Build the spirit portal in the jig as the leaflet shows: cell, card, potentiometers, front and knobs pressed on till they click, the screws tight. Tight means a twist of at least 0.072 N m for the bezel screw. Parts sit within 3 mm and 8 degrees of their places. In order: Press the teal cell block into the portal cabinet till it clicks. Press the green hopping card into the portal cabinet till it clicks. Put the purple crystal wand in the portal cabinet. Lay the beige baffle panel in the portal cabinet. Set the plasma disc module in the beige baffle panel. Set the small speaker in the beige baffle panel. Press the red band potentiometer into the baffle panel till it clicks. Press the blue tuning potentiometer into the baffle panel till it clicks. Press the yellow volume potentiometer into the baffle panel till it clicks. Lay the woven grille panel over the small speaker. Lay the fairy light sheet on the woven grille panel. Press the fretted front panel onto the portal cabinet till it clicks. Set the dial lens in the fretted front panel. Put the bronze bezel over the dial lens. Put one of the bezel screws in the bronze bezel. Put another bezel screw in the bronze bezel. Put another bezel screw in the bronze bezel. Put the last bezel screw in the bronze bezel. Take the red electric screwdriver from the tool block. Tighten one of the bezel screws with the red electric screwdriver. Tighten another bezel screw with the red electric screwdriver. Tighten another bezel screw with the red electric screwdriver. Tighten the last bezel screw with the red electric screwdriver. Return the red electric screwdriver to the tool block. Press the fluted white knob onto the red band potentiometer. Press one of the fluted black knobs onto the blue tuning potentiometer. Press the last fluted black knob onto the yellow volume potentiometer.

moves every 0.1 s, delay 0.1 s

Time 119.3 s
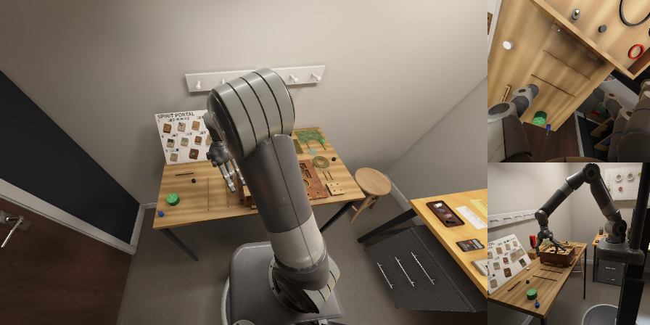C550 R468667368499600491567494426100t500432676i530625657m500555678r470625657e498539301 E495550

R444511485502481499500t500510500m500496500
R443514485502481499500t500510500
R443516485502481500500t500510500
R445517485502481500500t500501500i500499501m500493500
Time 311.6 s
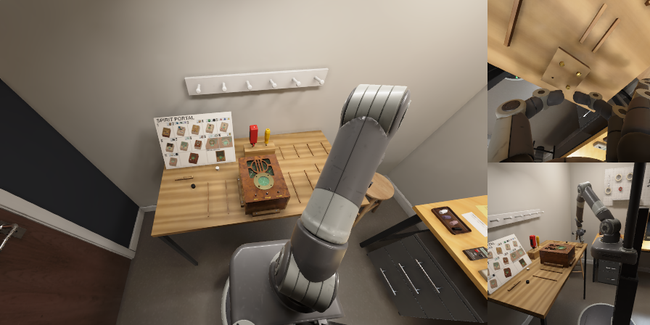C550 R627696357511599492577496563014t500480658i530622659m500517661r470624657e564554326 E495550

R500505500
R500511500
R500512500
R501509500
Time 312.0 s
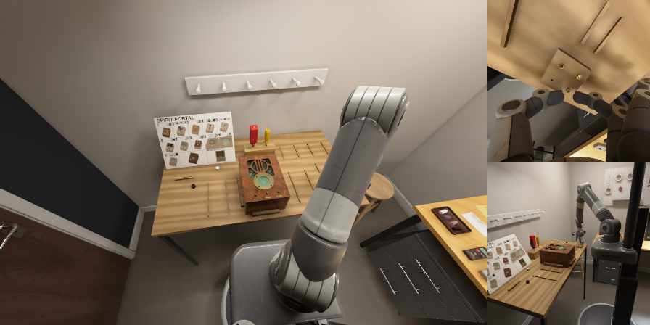C550 R627699357511599492577497563014t500480658i530622659m500517661r470624657e565555327 E495550

R500505499
R500502500
hold
hold
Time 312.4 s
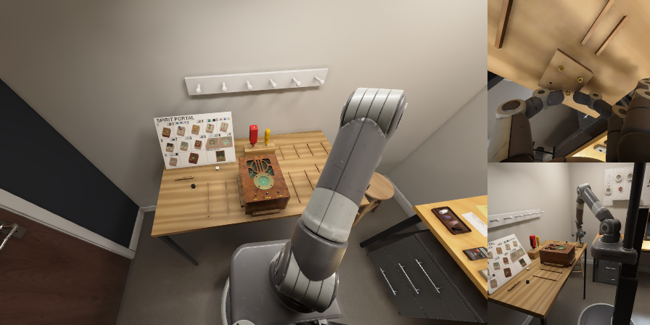C550 R627701357511599492577496563014t500480658i530622659m500517661r470624657e566557328 E495550

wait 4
Rt500505500i500502498m500494500
hold
Rt500505500
Rt500504499i500503497m500494499
Rt500504500m500494500
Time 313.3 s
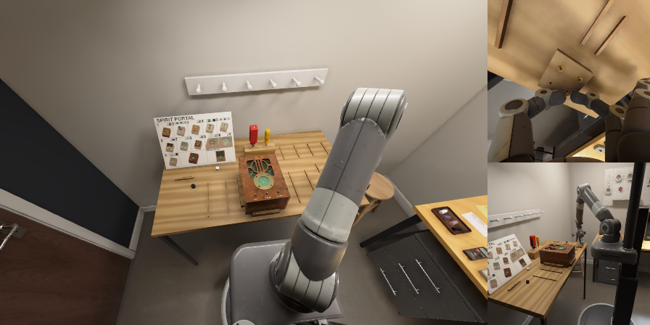C550 R627701357511599492577496563005t500484658i530621660m500512661r470624657e566557328 E495550

Rt500504500m500495500
Rt500500499m500498499
Rt500502497i500500499m500495496r500496504
Ri500496503r500493506
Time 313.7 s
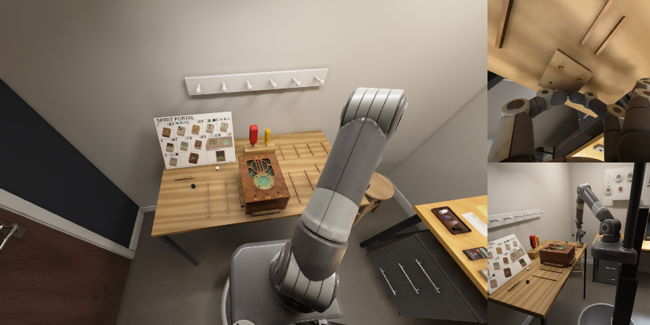C550 R628700357511599492577496563001t500485659i530621661m500510661r470624657e566557328 E495550

Rt500505497i500495504m500494497r500493506
Ri500496503m500495498r500492506
R500497500t500504498i500498501r500492506
R500491500t500504498i500499500r500492506
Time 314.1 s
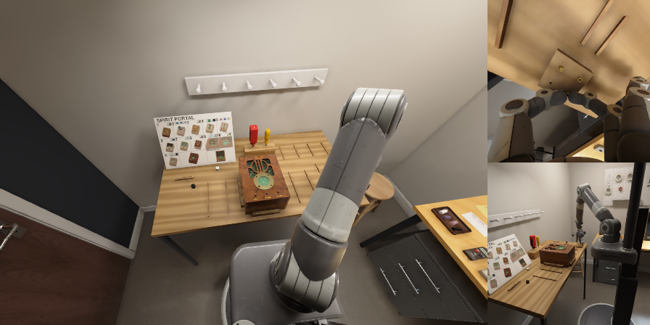C550 R628701357511599492577496563001t500485658i530612667m500509660r470617663e566557328 E495550

R499484499i500501499m500494497r500492505
R498478499
R491474500500501500500
R481472501499503500500r500495502
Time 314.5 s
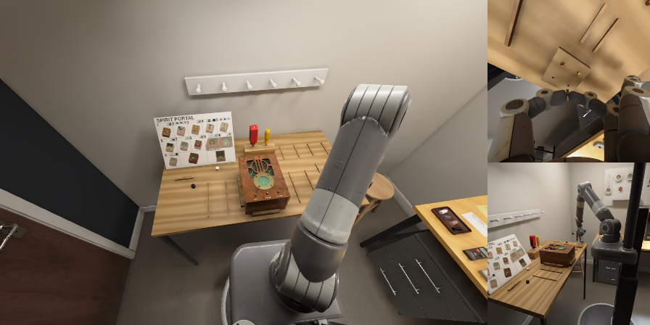C550 R627694357511599493577496563001t500485658i530606671m500509661r470607670e563553325 E495550

R468474500499505500500r500495503
R456477499500507500500r500494503
R449480499500508500500
R443482500499509500500
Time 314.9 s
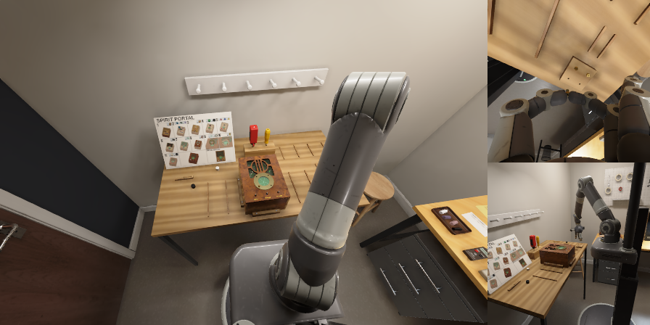C550 R614683357511599492582496558001t500485658i530606671m500509661r470602673e552544319 E495550

R441483500499509501500
R441484499499509501500
R441485499499509500500
R439485499499509500500
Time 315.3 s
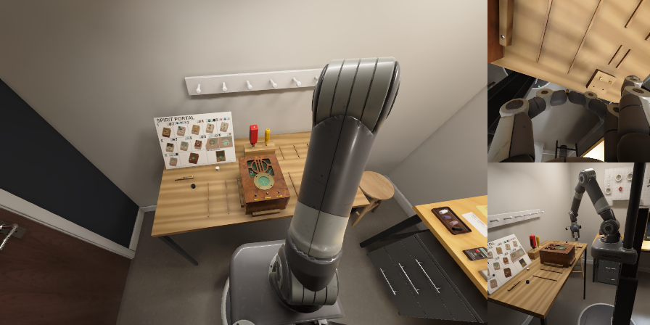C550 R589675356509599491589496546001t500485658i530606671m500509661r470600674e537536309 E495550

R439486500499509501500
R440486500499509501500
R442487500499509501500
R443488499500509501500
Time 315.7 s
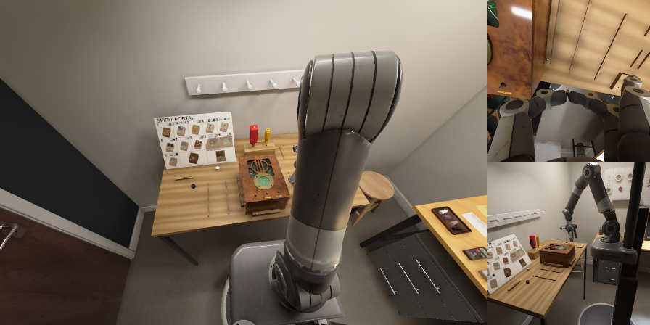C550 R562668356509599489594496533001t500485658i530606671m500509661r470600674e527531298 E495550

R447490499500508501500
R454492500500507501500
R462497500499506501500
R469503500499504501500
